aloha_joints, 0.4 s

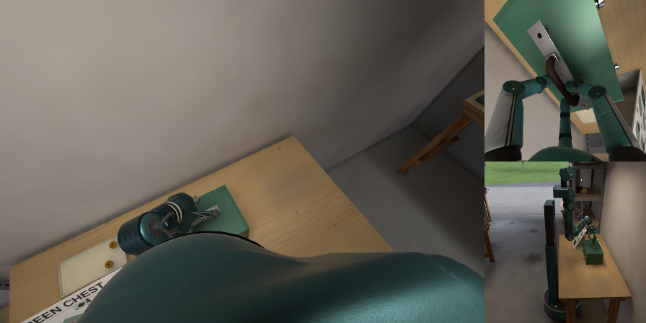R joints -25 -4 141 -48 -111 -124, 351 30 231, 17 0 -99, -54 84 -9, 31, tips 0 -31 153, 8 4 152, -27 16 153. Torso joints 845. Base. Head -26 57. Camera 92 -31 876, 49 -23 -84, -43 -90 0
[-0.432, -0.077, 2.460, -0.831, -1.943, -2.161, 0.21, 0.000, -0.031, 0.153, 0.008, 0.004, 0.152, -0.027, 0.016, 0.153, 0.845, 0.000, 0.000, 0.000, -0.447, 1.001]

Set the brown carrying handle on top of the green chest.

[-0.414, -0.121, 2.459, -0.810, -1.908, -2.137, 0.19, 0.000, -0.030, 0.153, -0.008, -0.004, 0.142, -0.025, 0.014, 0.152, 0.845, 0.000, 0.000, 0.000, -0.447, 1.001]
